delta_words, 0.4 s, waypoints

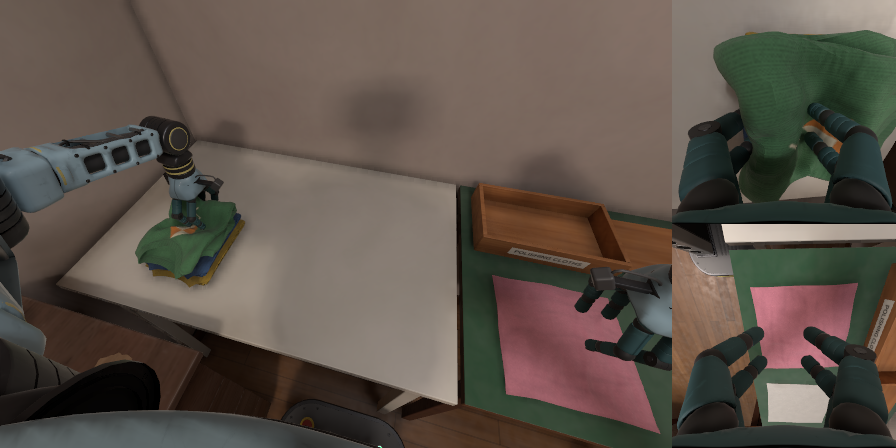R 388 403 127, 0 100 0, 27 0 96, 40, tips 19 -28 131, 19 28 131, -19 28 131, -19 -28 131. L -346 536 455, -2 100 -9, -22 -10 -97, 48, tips 19 32 131, 19 -32 131, -19 -32 131, -19 32 131. Base. Head 14 52. Camera 594, 0 78 62, 100 0 0

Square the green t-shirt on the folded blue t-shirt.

R right 1 down 1 open 1t500500500i500500501m500500500r500500500 L right 2 away 6 tipaway 1 open 15t500508500i500494500m500494500r500507500 B499500500 E501500
